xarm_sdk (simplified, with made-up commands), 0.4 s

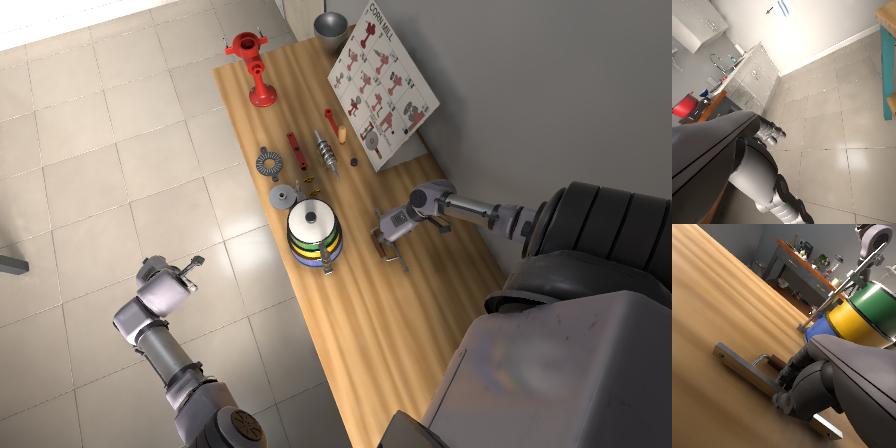R 204 -374 22, 0 0 -100, 52 85 0, 3, tips 15 37 124, 21 54 126, 5 54 124, -12 42 56, -28 40 51. L 621 46 123, 0 0 -100, -100 0 0, 96, tips 15 12 123, 26 -105 124, 5 -106 125, -16 -106 122, -40 -102 103. Base. Camera 189 -45 971, 18 -28 -94, -84 -54 0
right.set_servo_cartesian([204.3, -373.7, 21.8, 179.8, 0.0, 148.4])
right.set_gripper_position(25)
right.move_thumb(14.6, 36.5, 124.2)
right.move_index(21.1, 54.4, 125.7)
right.move_middle(5.0, 54.3, 124.3)
right.move_ring(-11.7, 42.2, 56.4)
right.move_little(-27.6, 39.5, 51.3)
left.set_servo_cartesian([620.7, 46.4, 123.2, 180.0, 0.2, -89.9])
left.set_gripper_position(850)
left.move_thumb(15.0, 12.0, 123.1)
left.move_index(25.9, -105.4, 124.4)
left.move_middle(5.0, -106.2, 125.3)
left.move_ring(-16.1, -106.3, 121.7)
left.move_little(-39.7, -102.0, 103.2)
base.move(0.0, 0.0, 0.0)

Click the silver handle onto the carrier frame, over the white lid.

right.set_servo_cartesian([204.1, -374.4, 19.8, 179.8, 0.0, 148.4])
right.set_gripper_position(0)
right.move_thumb(16.6, 50.3, 119.2)
right.move_index(20.0, 46.1, 122.6)
right.move_middle(5.0, 49.1, 122.2)
right.move_ring(-11.7, 42.8, 55.7)
right.move_little(-27.3, 39.4, 51.4)
left.set_servo_cartesian([621.1, 45.9, 123.4, 180.0, 0.2, -89.9])
